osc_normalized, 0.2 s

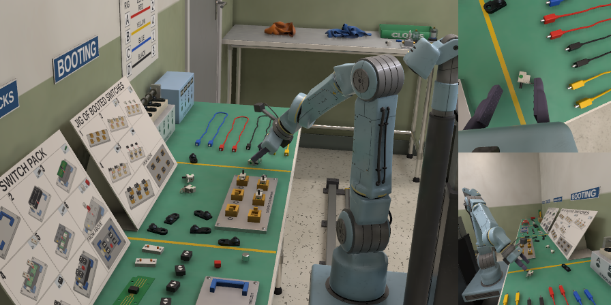R 355 -270 55, 63 -31 -72, -19 -95 24, 56. Base. Camera 195 1543 730, 13 -92 -36, -99 -15 2

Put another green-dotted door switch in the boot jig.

[-0.037, -0.078, -0.061, 0.209, -0.119, -0.288, -0.55, 0.000, 0.000, 0.000]
